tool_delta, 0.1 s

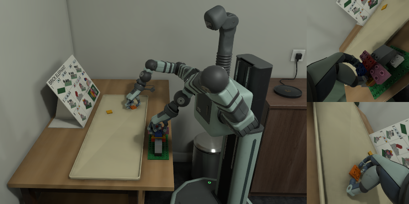R -120 800 1404, 1 100 0, -84 1 -54, 27, tips 13 12 91, 13 66 92, 5 36 63, -8 34 56. L 22 698 1004, 0 100 -1, 100 0 -1, 30, tips 13 -17 104, 20 -60 105, 6 -60 105, -8 -36 47. Base. Camera 1586, 0 48 88, 100 0 0

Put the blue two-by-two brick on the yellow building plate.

R500501503500500500493t500505500i500495500m500500500r500500500 L500500493500500500504t500502500i500497501m500497500r500500500 B500500500
